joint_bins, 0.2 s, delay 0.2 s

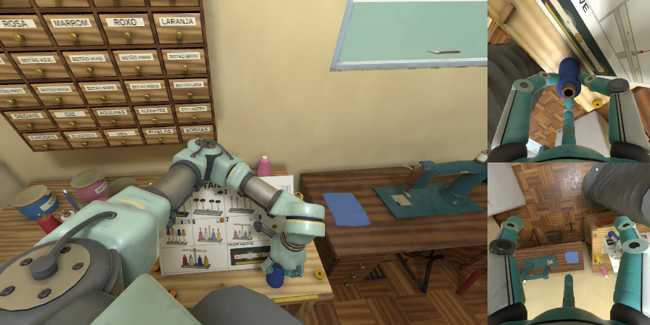R joints 155 56 -114 103 -110 149 76, 336 -339 1405, 0 0 -100, 0 100 0, 142, tips 0 -82 147, 71 41 147, -71 41 147. L joints 72 28 -96 123 -146 113 89, 355 107 945, -3 11 -99, 87 49 3, 34, tips 0 25 146, 21 -12 146, -22 -12 146. Torso joints 491. Base. Camera 96 47 1536, 63 43 -65, 57 -82 0

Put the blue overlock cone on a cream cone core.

128 128 128 128 128 128 128 255 128 128 128 128 128 128 128 128 128 142 129 140 137 142 140 130 34 128 128 128 128 128 128 128 128 128 128 128 128 128
